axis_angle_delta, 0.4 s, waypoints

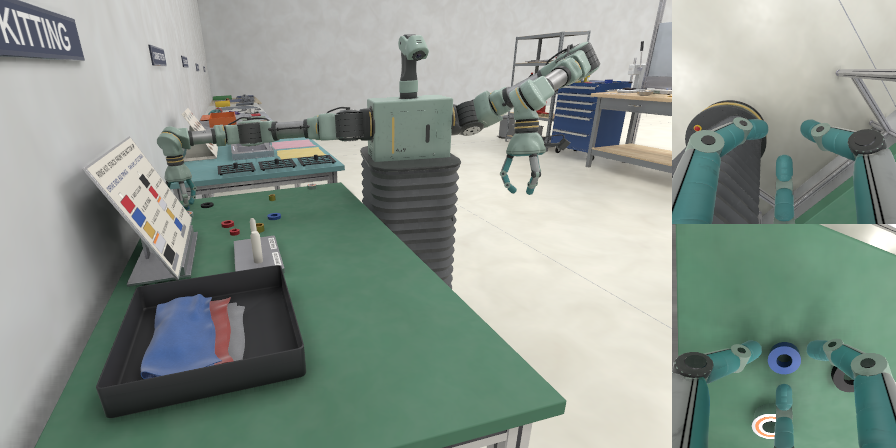R 22 -850 23, 1 0 -100, 4 100 0, 52, tips 0 -34 146, 29 17 147, -30 17 146. L 468 220 140, 17 0 -99, 99 0 17, 38, tips 0 27 146, 23 -13 146, -23 -13 146. Base. Camera 1505 -348 481, -93 4 -37, 6 100 -5

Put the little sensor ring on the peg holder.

right position: -0.1 0.0 -0.9; rotation: 0.12 0.95 0.28 0.1; gripper: 5.2; thumb: 0.0 0.0 0.0; index: 0.0 0.0 0.0; middle: 0.0 0.0 0.0
left position: 0.0 0.0 -0.1; rotation: 0.77 -0.60 -0.19 0.1; gripper: 3.7; thumb: 0.0 0.1 0.0; index: 0.0 0.0 0.0; middle: 0.0 0.0 0.0
base: 0.0 0.0 0.0
